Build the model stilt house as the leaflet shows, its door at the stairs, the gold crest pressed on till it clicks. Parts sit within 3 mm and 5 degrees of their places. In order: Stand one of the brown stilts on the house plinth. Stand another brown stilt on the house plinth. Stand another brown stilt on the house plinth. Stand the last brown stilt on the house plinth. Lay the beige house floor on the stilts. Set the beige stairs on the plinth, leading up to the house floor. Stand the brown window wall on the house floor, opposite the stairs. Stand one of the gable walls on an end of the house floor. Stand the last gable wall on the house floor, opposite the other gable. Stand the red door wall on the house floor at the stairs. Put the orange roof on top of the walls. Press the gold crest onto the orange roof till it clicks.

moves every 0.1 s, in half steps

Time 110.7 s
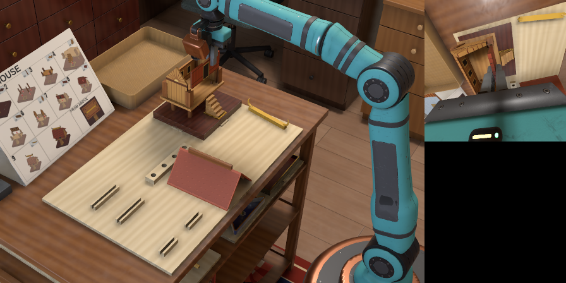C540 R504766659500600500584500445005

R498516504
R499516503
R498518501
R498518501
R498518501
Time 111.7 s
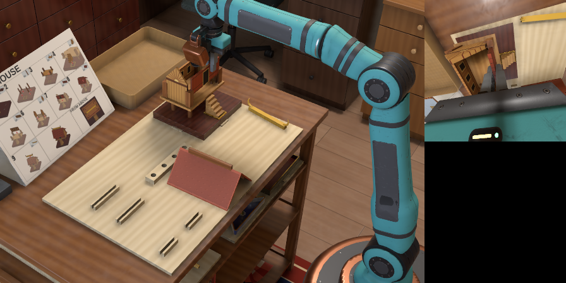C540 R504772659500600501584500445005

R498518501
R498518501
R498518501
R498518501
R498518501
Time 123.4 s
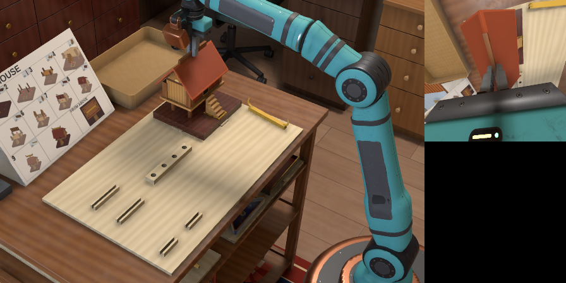C540 R490757658500600500584500446008

hold
hold
R498504501500500500512
hold
hold
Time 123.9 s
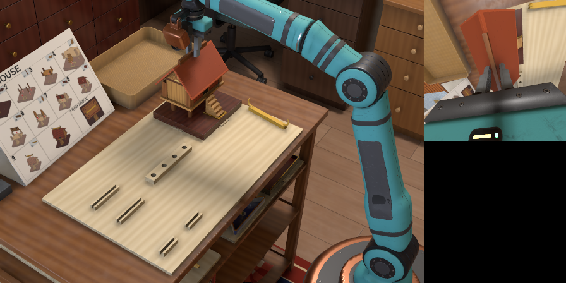C540 R490757658500600500584500446020

hold
R497496502
R499484503
R506464501500506500500
R516446499500516500500
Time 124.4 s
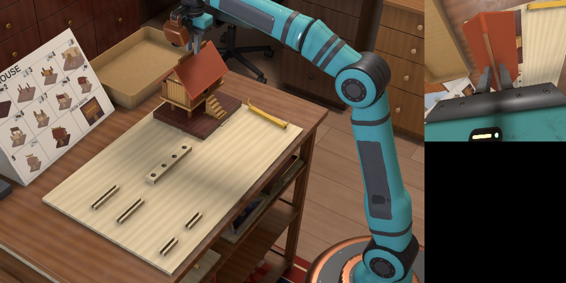C540 R491753658500600500583500444020

R536440496499530498500
R556448493499546498500
R573468490499560498500
R583490489500568500500
R587516487500572500510
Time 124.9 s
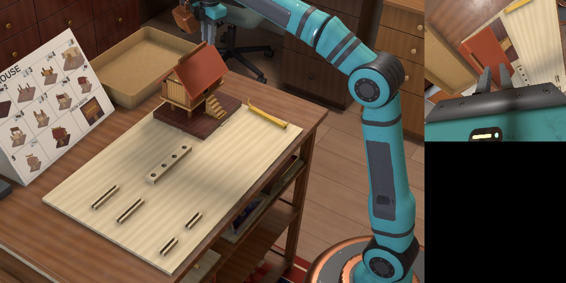C540 R502745657500600500561500421020

R587542486500572500500
R587568486500572500500
R588590487500572500500
R588604485500572500500
R588610487500572500500
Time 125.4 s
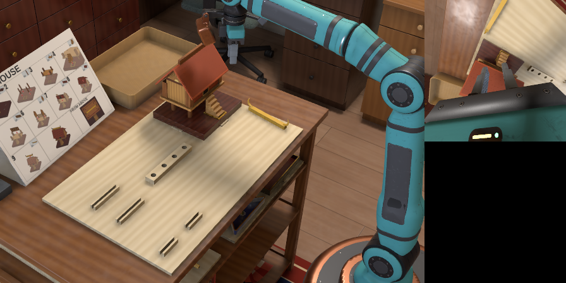C540 R522760653500600500509500400030

R589612486500572500500
R588612487500572498500
R589612486500572498500
R587612487500572498500
R580608488500568500500
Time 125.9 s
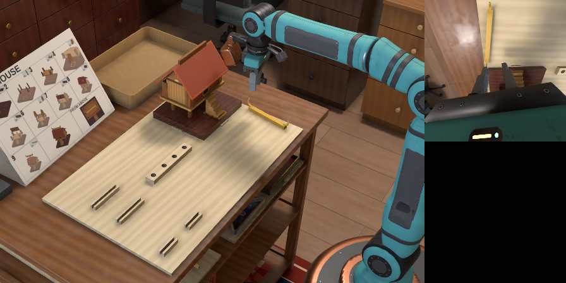C540 R541783650500600499458499409030

R571598489500560500500
R554580492502546499500
R539560494502532499500
R522540496502518499500
R509524498500508500500
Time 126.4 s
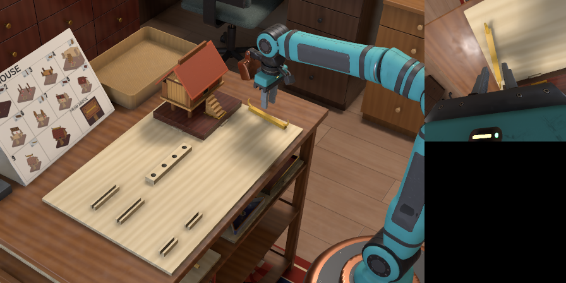C540 R551797649500600500434500425030

hold
R498506501
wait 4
R499504498
hold
hold
R497522500500502500500
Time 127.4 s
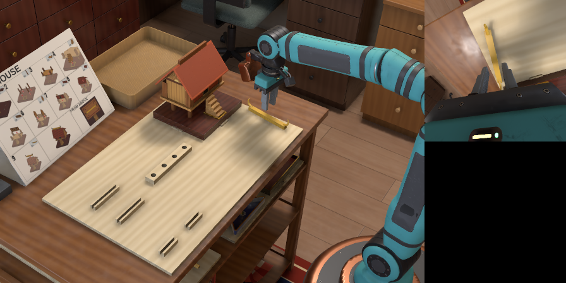C540 R551798648500600500434500425030

R498540501
R498558501
R499560501
R499552501
R499540501
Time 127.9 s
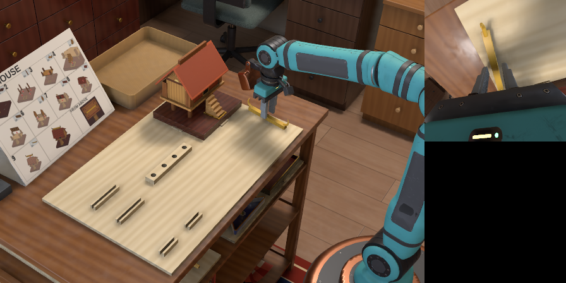C540 R551806648500600500433500425030

R499526501
R497516500
R497510500
hold
hold
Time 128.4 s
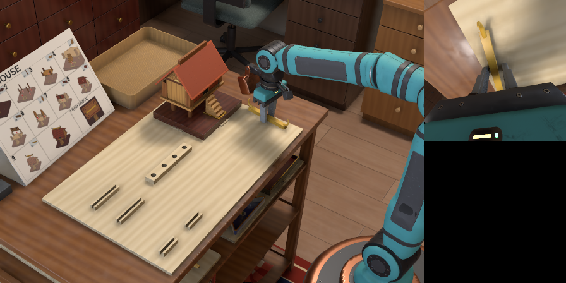C540 R551810648500600500433500425030

R499502501500500500470
hold
hold
hold
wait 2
R500486500
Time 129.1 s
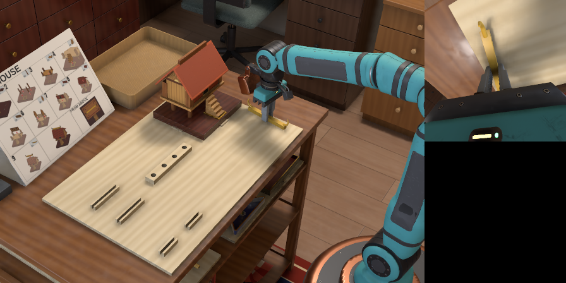C540 R551810648500600500433500425014

R499466501
R496432501500502500500
R490404501499506499500
R474384504499516499500
R453376508499530499500
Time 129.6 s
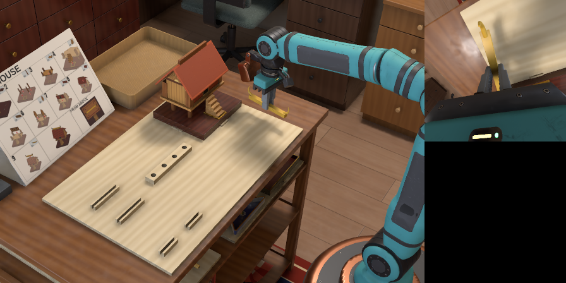C540 R550795648500600500431500428014

R428376514500546500500
R407376516500560500500
R395374519500570500500
R387374519498574499500
R386376519498576499500
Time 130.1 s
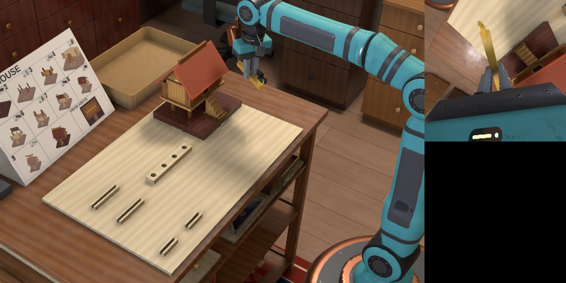C540 R532769652500600500408500461014

R386382519498576499500
R385396520500576500500
R385416519500574500500
R384444519500574500500
R387468519500574500500
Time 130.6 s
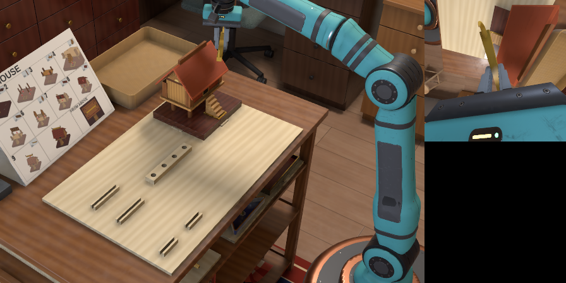C540 R509747655500600500401500513014

R394494518500570500500
R407514517500562500500
R426530514498546501500
R448536511498532501500
R470532507500518500500
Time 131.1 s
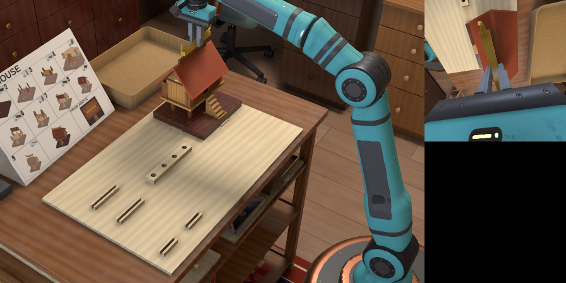C540 R492749658500600500414500552014

R484526505500510500500
hold
R498510501
hold
hold
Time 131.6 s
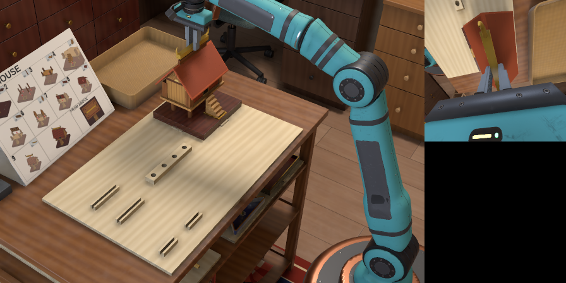C540 R490752658500600500417500555014

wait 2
R496504501
R496506501502498499500
R496510501
R498514501
R498514501
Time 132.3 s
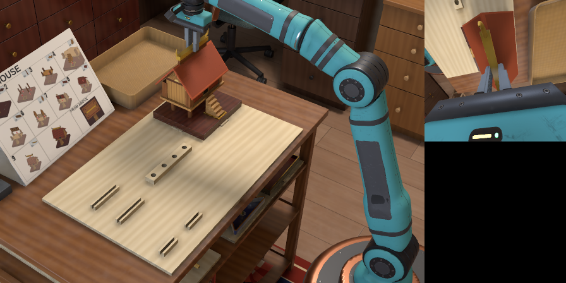C540 R490753658500600500416500555014

R498514501
R498514501
R498516501
hold
hold
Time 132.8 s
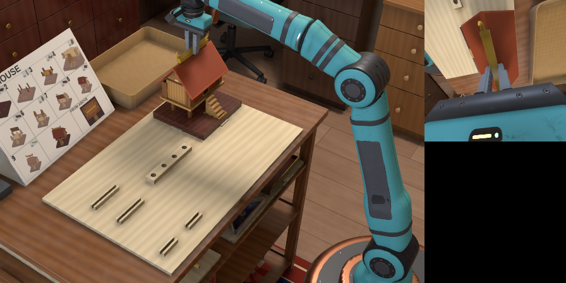C540 R490755658500600500416500555014

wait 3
R497508502
R497512502
R497516502
R497520502
hold
hold
R495520503
hold
hold
R497512502
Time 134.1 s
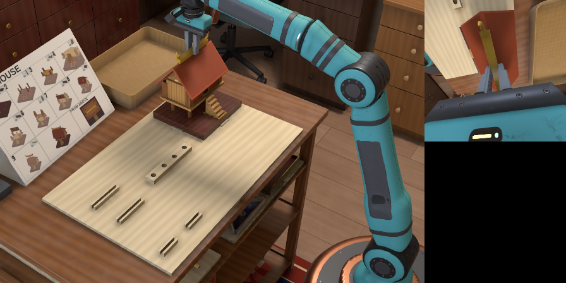C540 R490755658500600500416500555014

R498504501
hold
R500504500500500500513
hold
hold
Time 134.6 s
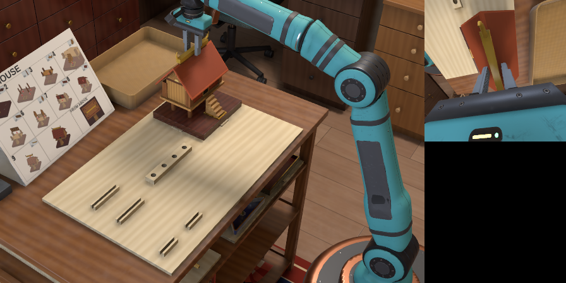C540 R490755658500600500416500555027

R498502501
R497500502
R497488502
R500472500
R508452495
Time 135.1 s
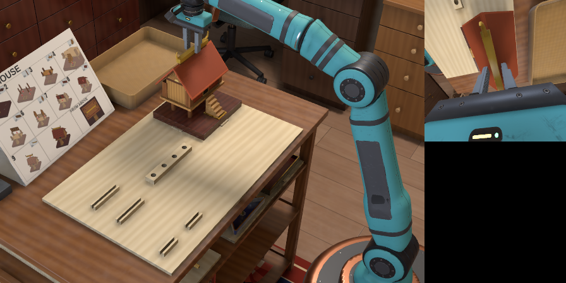C540 R490752658500600500416500555027

R520438487
R544434472
R570440457
R592458443
R603474435500500500513
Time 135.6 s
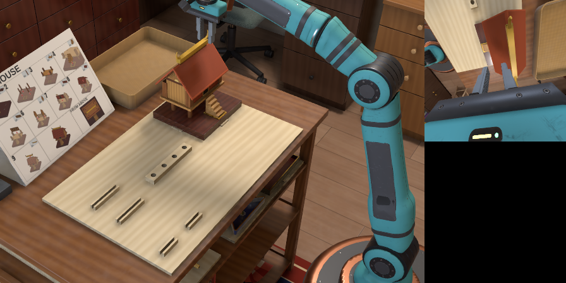C540 R500741652500600501416500555027

R595490441
R578498451
R551504469
R530506480
R513506491
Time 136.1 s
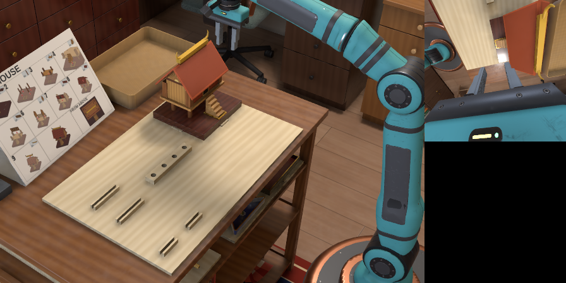C540 R516739642500600501416500555040

hold
hold
hold
hold
hold
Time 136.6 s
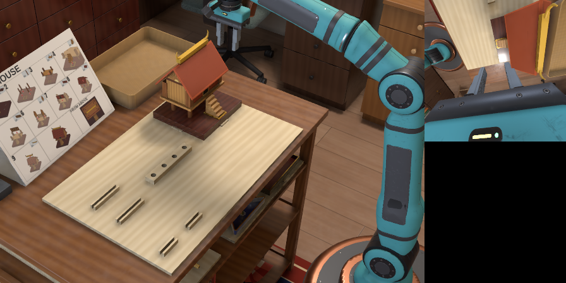C540 R516739642500600501416500555040

hold
hold
hold
hold
hold
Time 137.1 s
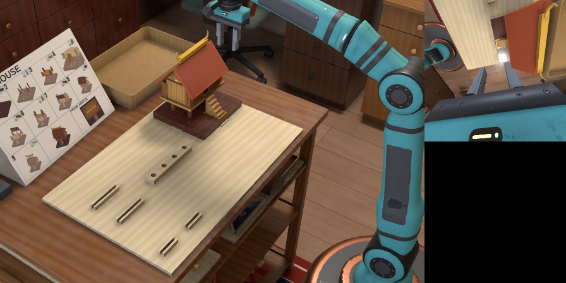C540 R516739642500600500416500555040

done
